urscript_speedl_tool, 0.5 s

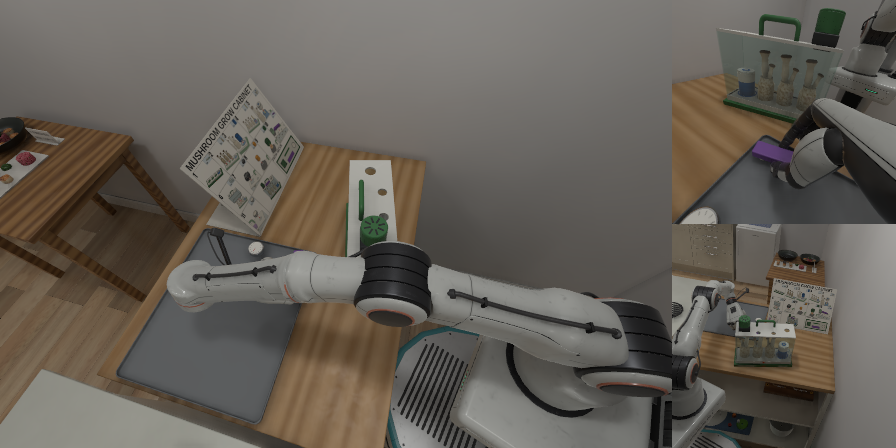R -138 758 374, 14 87 46, 99 -14 -4, 12, tips 21 42 177, 22 88 178, 10 63 90, -14 60 80, -31 60 72. Base. Camera 791, -3 82 57, 100 4 0

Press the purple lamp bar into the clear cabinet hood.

speedl(in_tool([0.070, 0.024, -0.134, 0.22, 0.07, -0.41]), a=5)
rq_move(255)
set_thumb([0.000, 0.000, 0.000])
set_index([0.000, 0.000, 0.000])
set_middle([-0.002, 0.002, -0.002])
set_ring([-0.001, 0.003, -0.001])
set_little([0.000, 0.000, 0.000])
set_base([0.000, 0.000, 0.000])
